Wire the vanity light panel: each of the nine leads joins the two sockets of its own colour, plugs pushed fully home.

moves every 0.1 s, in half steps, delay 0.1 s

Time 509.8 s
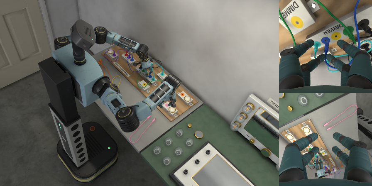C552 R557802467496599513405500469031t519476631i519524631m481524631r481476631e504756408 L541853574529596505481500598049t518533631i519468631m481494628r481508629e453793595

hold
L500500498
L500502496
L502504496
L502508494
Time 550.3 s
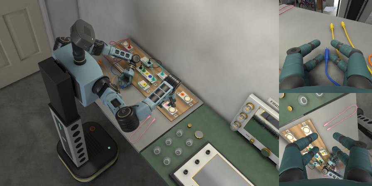C552 R557802467496599513405500469031t519476631i519524631m481524631r481476631e504755408 L496871552465540416408499538021t519519631i519481631m481489628r481516628e446817591

Lm500498502r500492501
Lm500514495r500487497
Lm500517493r500483492
Lm500516492r500485492
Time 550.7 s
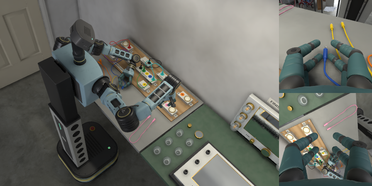C552 R557802467496599513405500469031t519476631i519524631m481524631r481476631e504755408 L496871553465540416408499538021t519519631i519481631m481487630r481512631e446817591

Lm500514493
Lr499485492
Lr499484493
Lr499484493
Lr499485493
Lr499485493
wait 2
L498492502502502498500
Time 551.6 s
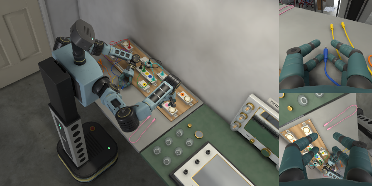C552 R557802467496599513405500469031t519476631i519524631m481524631r481476631e504755408 L496871552465540416408499538021t519519631i519481631m481489629r481512630e446817591

L498478502506504498500
L500456504512506494500
L502436506516510492500
L508422508524516488500
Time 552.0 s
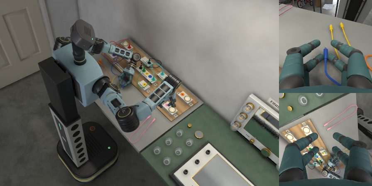C552 R557802467495599513405500469031t519476631i519524631m481524631r481476631e504755408 L496866553463545418409499541022t519519631i519481631m481489629r481512630e445815594

L514416508528520486500
L522422508532522484500
L526430508532522482500e530434500
L530442508532522480500e532436492
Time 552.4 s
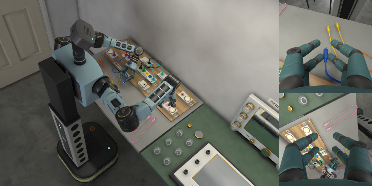C552 R557802467496599513405500469031t519476631i519524631m481524631r481476631e504755408 L499853555459561432414500551022t519519631i519481631m481489629r481512630e446806598

L532452508530522478500e532440486
L532456508530522478500
L532460508530522476500
L532462508530522476500
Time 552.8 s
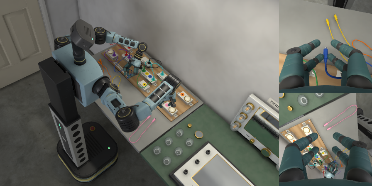C552 R557802467496599513405500469031t519476631i519524631m481524631r481476631e504755408 L505845556461577450421500562022t519519631i519481631m481489629r481512630e451795597

L532462508528522474500
L532462510528522474500
L532464510526522472500
L532464512526520472500
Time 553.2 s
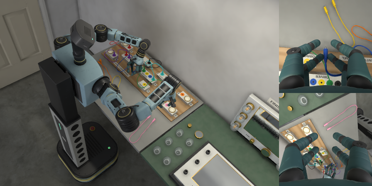C552 R557802467496599513405500469031t519476631i519524631m481524631r481476631e504755408 L512839558468590469430500572022t519519631i519481631m481489629r481512630e454788594

L532466512526520470500
L534466514524520470500
L536470516524522468500e500462496
L542476522522522468500e502466494
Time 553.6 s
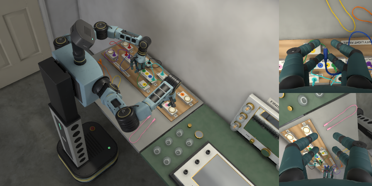C552 R557802467496599513405500469031t519476631i519524631m481524631r481476631e504755408 L518834561482597486439500580022t519519631i519481631m481489629r481512630e455781593

L548484527522524468500
L554492531518524468500
L556496533518526468500
L556496535516528468500
